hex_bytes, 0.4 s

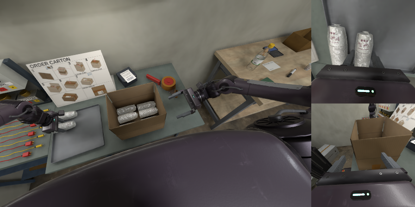R 101 525 280, -90 34 -27, -29 0 96, 110. L -577 680 222, -3 100 7, 33 8 -94, 50. Base. Head -17 60. Camera 714, 0 87 50, 100 0 0

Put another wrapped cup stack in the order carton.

8008008008008008000068087FC7A57FB80A800983800800800800800
